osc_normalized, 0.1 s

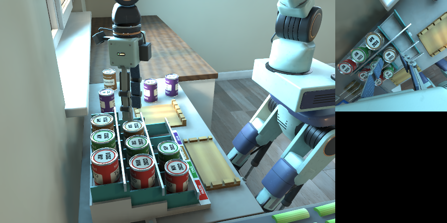R 575 147 961, 0 0 -100, -42 -91 0, 60. Base. Camera 635 792 1299, -20 -85 -48, -97 23 0

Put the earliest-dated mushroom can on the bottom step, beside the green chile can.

[0.008, -0.117, 0.009, -0.005, -0.013, -0.041, 0.14, 0.000, 0.000, 0.000]
